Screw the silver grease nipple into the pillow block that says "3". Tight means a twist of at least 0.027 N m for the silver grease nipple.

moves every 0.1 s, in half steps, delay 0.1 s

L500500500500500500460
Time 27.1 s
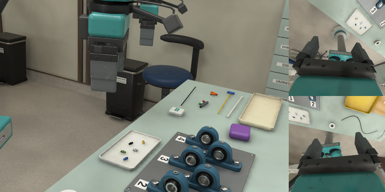C522 R487547383501600500495500400094 L505558504500600499494499400094

L501510490502512499460
L500526471505530497460
R500500500 L501544450510550493460
L501556435512570492460
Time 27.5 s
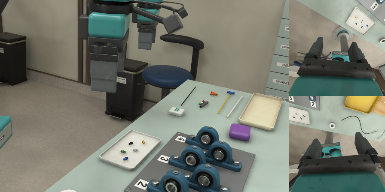C522 R487547383501600500495500400094 L505563499503600503473504404064

L500562431515580493460
L500564431516584495500
L501562435516584495500
L503560443515582497500
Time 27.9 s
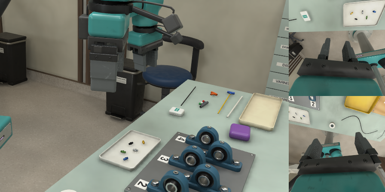C522 R487547383501600500495500400094 L506577484512599510422516439028

L501558447515582497500
L501558450514582500500
L500554452514584500500
L502554456514584500500
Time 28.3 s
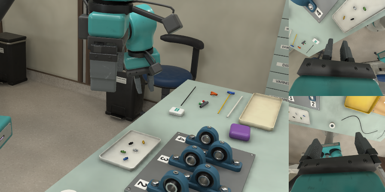C522 R487547383501600500495500400094 L506589472520597512402520499024

L501552461514582500500
L500550467514582500500
L499548469514582500500
L500550471516584502500
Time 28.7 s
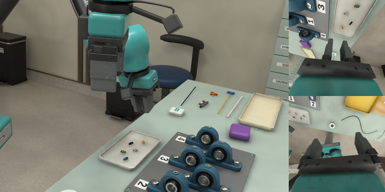C522 R487547383501600500495500400094 L506601465526596509421516559024

L501548476514582503500
L500546478513582501500
L500546481513584501500
L499544484513584501500
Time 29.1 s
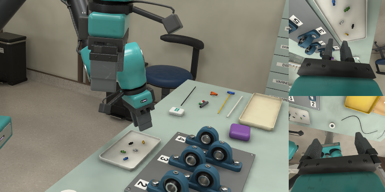C522 R487547383501600500495500400094 L506611460528596502471506596024

L500538488510576501500
L500532493507562500500
L501526497504540499500
L499524498
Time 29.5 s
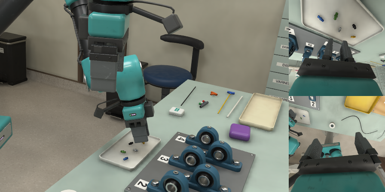C522 R487547383501600500495500400094 L507618458527596495517500598024

L499518498500504500500
hold
hold
hold
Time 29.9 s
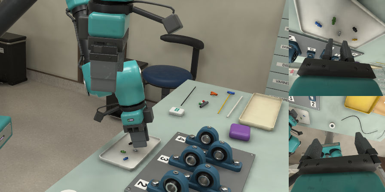C522 R487547383501600500495500400094 L506621458527596495519500598024

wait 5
L502500499
hold
hold
L500502500500500500489
L506508501
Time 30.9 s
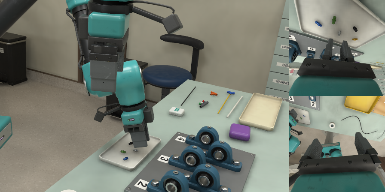C522 R487547383501600500495500400094 L507621457527596495519500598024

L508516502
L508520502
L506520501
L504518499
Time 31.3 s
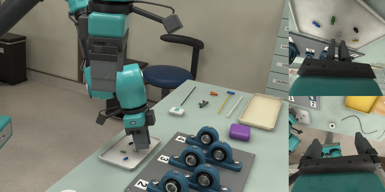C522 R487547383501600500495500400094 L508624458527596495519500598013

L502512499
L500504500
hold
hold
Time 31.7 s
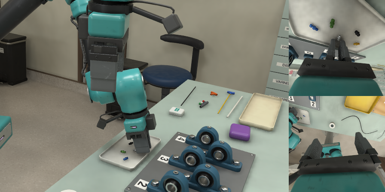C522 R487547383501600500495500400094 L509626458527596495519500598013

L500500500500500500495
hold
L500500500500500500497
hold
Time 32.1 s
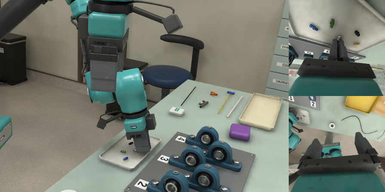C522 R487547383501600500495500400094 L509626458527596495519500598000

hold
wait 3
L500500500500500500520
hold
hold
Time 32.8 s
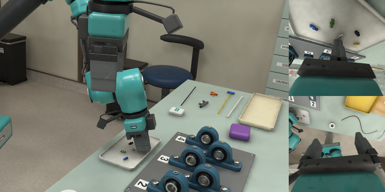C522 R487547383501600500495500400094 L509626458527596495519500598008

hold
hold
hold
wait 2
L499500498500512500496
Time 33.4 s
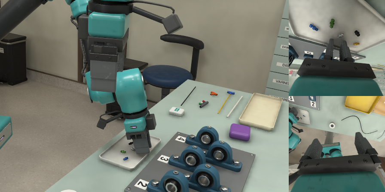C522 R487547383501600500495500400094 L509626458527596495519500598020

L498498497500526500500
L495498496500538500500
L493498493500546500500
L490500492500550500500
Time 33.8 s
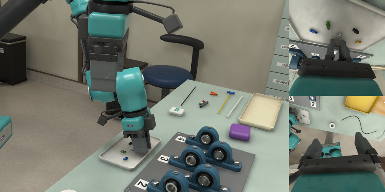C522 R487547383501600500495500400094 L508626457525596488544499590016

L488500493498550501500
L488502496500544500500
L491502497500534500500
L494504499501522502500
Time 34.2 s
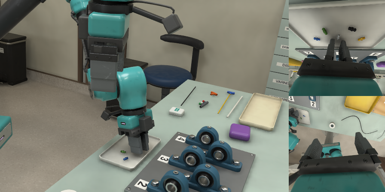C522 R487547383501600500495500400094 L505626456520596480570500571016

L496504501501512502500
L497502499500506500500
hold
hold
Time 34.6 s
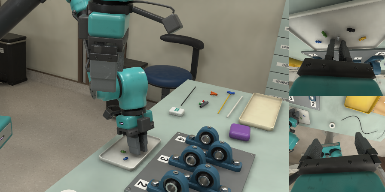C522 R487547383501600500495500400094 L505626455519596479574500567016

hold
hold
L498502501
hold
L500500500
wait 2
L500500500500500500494
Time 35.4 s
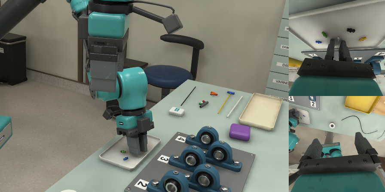C522 R487547383501600500495500400094 L505627456519596479574500567016

hold
L500500500500500500496
hold
L500500500500500500497
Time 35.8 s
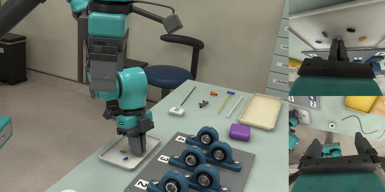C522 R487547383501600500495500400094 L505627456519596479574500567005

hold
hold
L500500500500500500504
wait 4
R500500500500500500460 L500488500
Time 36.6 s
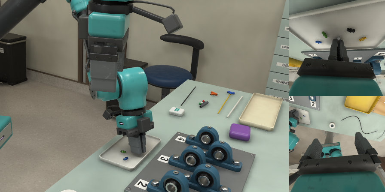C522 R487547383501600500495500400094 L505627456519596479574500567005

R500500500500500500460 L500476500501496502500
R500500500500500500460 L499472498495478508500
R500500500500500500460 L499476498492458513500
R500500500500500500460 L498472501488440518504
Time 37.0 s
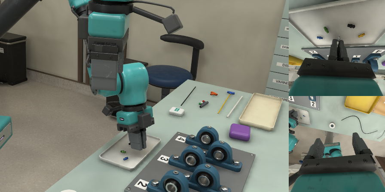C522 R487547383501600500495500400072 L504622455517596479566504575006

R499502503500500500460 L498468501485432521500
R506514520506498501466 L497466499483428525500
R512532540510496501500 L494470499481428526500
R518548565517492501500 L496470501482428528500
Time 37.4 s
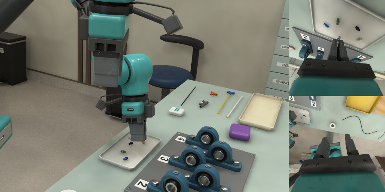C522 R488550386500600503496503400036 L504615455513596475519522596005

R519558581522490500500 L496470501482430528500
R521564587523492502500 L494472499481430529500
R519562588523494502500 L493472500482430531500
R520562590524494501500 L493474500480432532500
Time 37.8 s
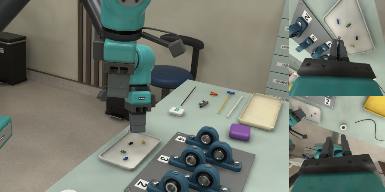C522 R492562404499598518502518402024 L502609455507594467462533586005

R517558589526494500500 L491476501479434533500
R517558592527496501500 L491476501478434536500
R514556591527498501500 L491476501478436536500
R513556597529500500500 L491476501477436539500
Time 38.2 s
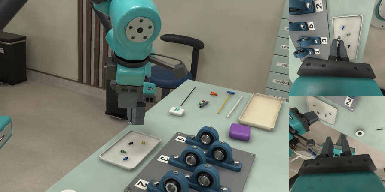C522 R496575423497593536505536407024 L500603455503589455418528550005

R511550593528502499500 L491478501476440540500
R507542581524502501500 L491484501477450534500
R503530563520504501500 L493488500481462526500
R502520544514504500500 L496492501489474519500
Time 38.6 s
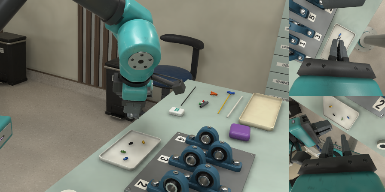C522 R498585442497585552504552415024 L499599455502581441401509508005

R500514529509502499500 L496494501492482513500
R500506514 L497496499495492508500
hold
hold
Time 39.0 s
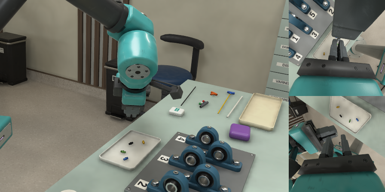C522 R498588448498582557503557418024 L498598455502578437400500496005

hold
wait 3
R501506504501500502485
R503512508
R502518511
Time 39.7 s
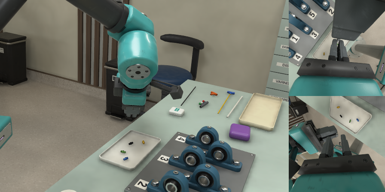C522 R498589448497582557503557418016 L498598455502578437400500497005

R502520513
R500518512
R501512509
R500510507
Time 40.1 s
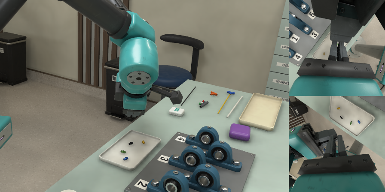C522 R498592451497582557503557418009 L498598455502578437400500497005

R499508506
hold
hold
R500500500500500500491
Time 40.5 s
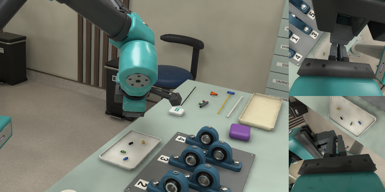C522 R498594452497582557503557418009 L498598456502578437400500497005

hold
hold
hold
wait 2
L500500500500500500511
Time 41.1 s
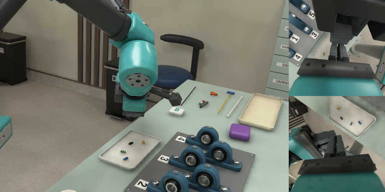C522 R498594452497582557503557418006 L498598456502578437400500497005

hold
hold
hold
R501496497 L499498506
R500490493 L499494517
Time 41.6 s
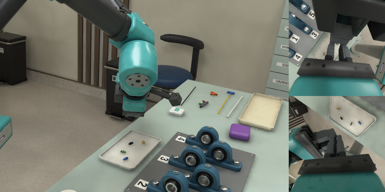C522 R498594451497582557503557418006 L498598456502578437400500497016

R502488492498492494500 L496486531
R505492492496476486500 L493480545
R511494491492458477500 L489472560
R521496489488442467500 L485464572
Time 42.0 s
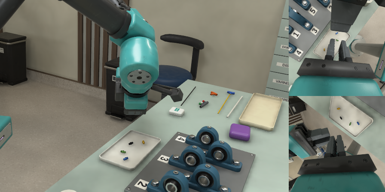C522 R499592450496583555517555418006 L497595463502578437400500497016

R535498487486432464500 L482462571
R548502486484430465500 L482470557
R558504483484426465500 L485476543500500500500
R564508485484426468500 L491484527
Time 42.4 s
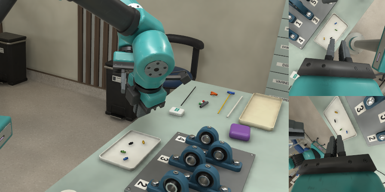C522 R508591447494590543568535436006 L493587477502578437400500496016

R571512485485426469500 L495492518
R574514485484426472500
R575516487483424473500
R572520486480424477500
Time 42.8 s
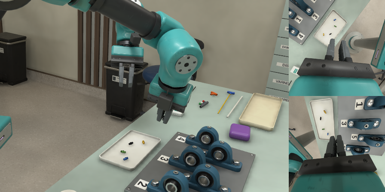C522 R523594443494596528598511482006 L492586481502578437400500496016

R566522488480424480500
R560524490479424483500
R548520493481430486500
R533520495482440490500
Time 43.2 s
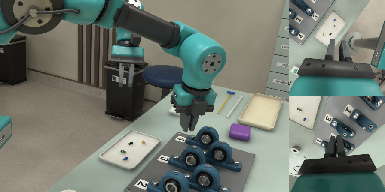C522 R537598441497599510593499538006 L492586481502578437400500496016

R519514497486458493500
R509510499492472495500
R504504499496482498500
hold
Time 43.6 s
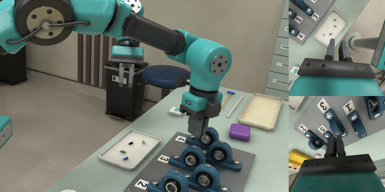C522 R541601440499600501578500563006 L492586481502578437400500496016

hold
hold
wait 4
R500508500
R500516500
